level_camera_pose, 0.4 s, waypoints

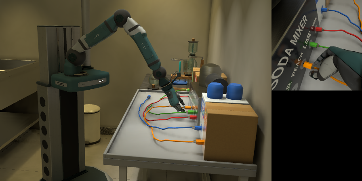R 275 485 1598, 64 61 46, -4 63 -77, 15, tips 14 26 124, 15 69 126, 6 43 74. Base. Camera 540, 0 24 97, 100 -2 0
R569621650564561546496563423015t500500500i500500500m500500500 B500500500

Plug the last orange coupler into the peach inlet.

R569621650564561546496563423006t501506500i500491500
